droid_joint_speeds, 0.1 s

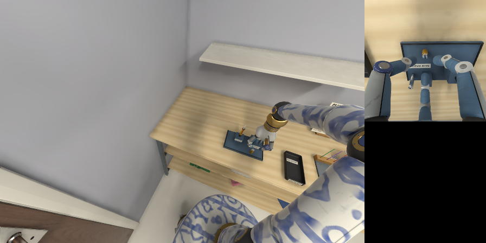R joints 30 32 36 102 -22 53 -45, 518 -22 86, 0 0 -100, 50 87 0, 35, tips 0 -26 146, 22 13 147, -22 13 147. Torso joints 453. Base. Camera 12 183 695, 61 28 -74, 41 -91 0

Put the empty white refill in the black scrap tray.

[-0.05, -0.20, 0.12, -0.41, 0.21, 0.57, -0.07, 0.75, 0.000, 0.000, 0.000, 0.000, 0.000, 0.000, 0.000, 0.000, 0.000, -0.001, 0.000, 0.000, 0.00]
